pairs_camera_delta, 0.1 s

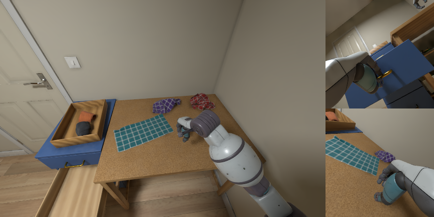R 114 154 695, 1 75 66, -26 -63 73, 31, tips 21 33 153, 30 84 155, 6 84 154. L -534 728 623, -8 -9 99, 6 99 10, 5, tips 22 -50 149, 30 -76 154, 6 -76 153. Base. Head -6 41. Camera 1506, 0 -75 -66

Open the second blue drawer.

R: position x=+0 y=+0 z=+0 grip=+1 thumb thumb_x=+0 thumb_y=+1 thumb_z=+0 index index_x=+0 index_y=+0 index_z=+0 middle middle_x=+0 middle_y=+0 middle_z=+0 | L: position x=+0 y=+0 z=+0 rotation rx=+0.0 ry=+0.0 rz=-0.1 grip=-5 thumb thumb_x=+1 thumb_y=-13 thumb_z=-5 index index_x=+0 index_y=+15 index_z=-5 middle middle_x=+0 middle_y=+7 middle_z=-3 | base forward=+0 left=+0 turn_left=+0.0
